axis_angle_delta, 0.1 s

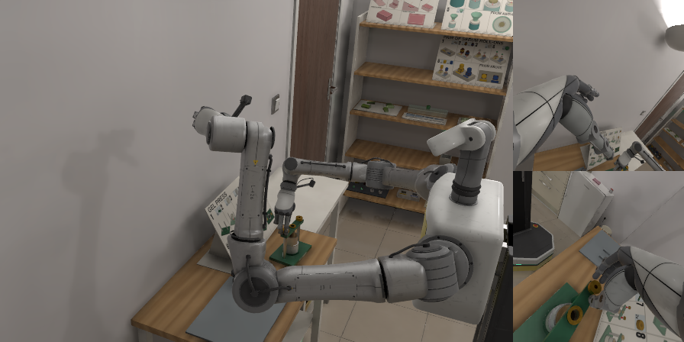R 647 -404 156, 1 0 -100, -8 100 0, 33, tips 15 26 134, 26 75 136, 7 76 135, -11 44 71. L 652 108 767, -4 -89 -45, -98 13 -15, 104, tips 9 10 133, 25 -112 135, 7 -113 135, -11 -113 131. Base. Camera 101 1242 1252, 34 -83 -44, -92 -39 3

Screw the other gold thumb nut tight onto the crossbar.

right position: 0.0 0.1 0.1; rotation: -0.01 0.02 1.00 27.5; gripper: 3.3; thumb: 0.0 0.0 0.0; middle: 0.0 0.0 0.0; ring: 0.0 0.0 0.0
left position: 0.0 0.0 0.0; rotation: -0.92 -0.03 -0.40 0.2
base: 0.0 0.0 0.0
